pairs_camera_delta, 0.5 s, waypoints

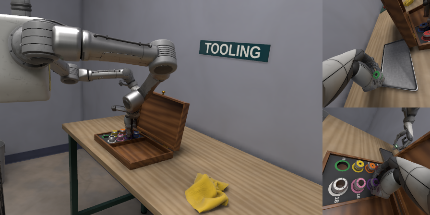R -168 135 1339, -7 96 26, -7 -26 96, 25, tips 15 30 134, 26 71 135, 6 71 136, -11 47 60. L -136 11 1644, -7 96 25, -94 -15 32, 24, tips 15 -29 134, 25 -69 135, 6 -70 135, -11 -47 60. Base. Camera 534, 7 -96 -26

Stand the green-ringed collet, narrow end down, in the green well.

R: position x=+1 y=-17 z=-6 grip=+5 thumb thumb_x=+0 thumb_y=-3 thumb_z=-1 index index_x=-1 index_y=+3 index_z=+0 middle middle_x=+1 middle_y=+3 middle_z=+0 ring ring_x=+0 ring_y=-1 ring_z=+0 | L: position x=-56 y=+5 z=-73 rotation rx=-3.3 ry=+14.9 rz=+4.0 grip=-15 thumb thumb_x=+1 thumb_y=-25 thumb_z=-8 index index_x=-2 index_y=+13 index_z=-4 middle middle_x=+0 middle_y=+11 middle_z=-4 ring ring_x=+0 ring_y=+1 ring_z=+0 | base forward=+0 left=+0 turn_left=+0.0
